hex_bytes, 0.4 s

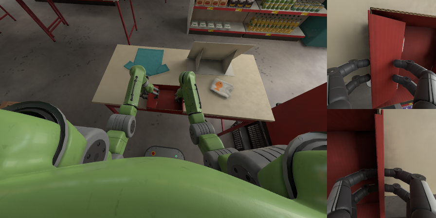R 146 738 417, 5 100 0, 100 -5 -8, 5, tips 18 -12 129, 18 9 128, -18 9 128, -18 -12 129. L -90 712 435, 22 98 -2, 97 -22 -8, 46, tips 19 31 130, 18 -31 131, -18 -31 131, -18 31 131. Base. Camera 759, 0 91 42, 100 0 0

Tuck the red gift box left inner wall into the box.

7FC7FC8548487EC7E5F8A8007E080D80082D82080082681C8007D181A800800800800800800A408008008008008008008007F37FE800800800800800800
